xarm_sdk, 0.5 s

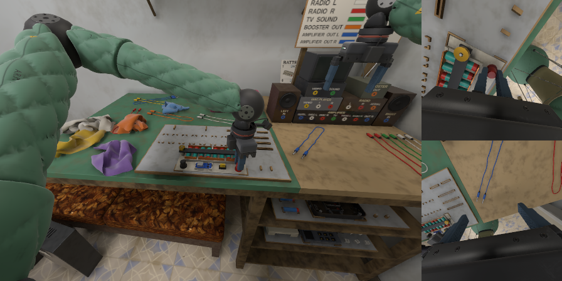R 727 -307 1087, 0 0 -100, 0 -100 0, 110. L 547 2 863, 0 0 -100, -93 -37 0, 19. Base. Camera 148 16 1232, 80 17 -57, 21 -98 0
right.set_servo_cartesian([727.3, -306.7, 1086.9, 180.0, 0.1, 0.0])
right.set_gripper_position(850)
left.set_servo_cartesian([547.4, 2.3, 863.1, -179.9, -0.2, -68.6])
left.set_gripper_position(148)
base.move(0.0, 0.0, 0.0)

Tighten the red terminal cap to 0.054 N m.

left.set_servo_cartesian([547.4, 2.3, 862.7, -180.0, 0.0, -133.9])
left.set_gripper_position(0)
